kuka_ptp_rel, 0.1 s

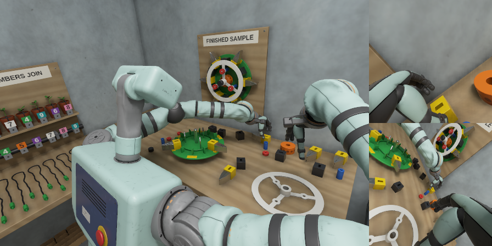R joints 13 112 32 112 141 -79 24, 469 -303 1038, 0 0 -100, 82 57 0, 81, tips 13 -10 103, 18 89 104, 3 90 105. L joints 121 14 -100 42 91 -50 87, 750 -112 903, 20 -26 -95, -98 -1 -20, 49, tips 13 -9 104, 20 -70 105, 5 -70 105. Torso joints 117. Base. Camera -80 -425 1363, 63 66 -41, 68 -73 -11

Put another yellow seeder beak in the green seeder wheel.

L: PTP_REL {A1 0.01, A2 0.10, A3 -0.03, A4 0.17, A5 -0.06, A6 0.01, A7 0.10}
L: GRIP(48.9)
